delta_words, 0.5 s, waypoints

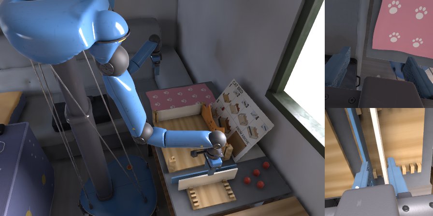R 224 950 618, 0 100 1, 23 1 -97, 30. L -50 880 1391, 0 100 0, 26 0 -97, 94. Base. Camera 1082, 0 67 75, 100 0 0

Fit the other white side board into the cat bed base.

R right 2 down 85 near 5 tipnear 1 cw 1 L right 0 B500500500
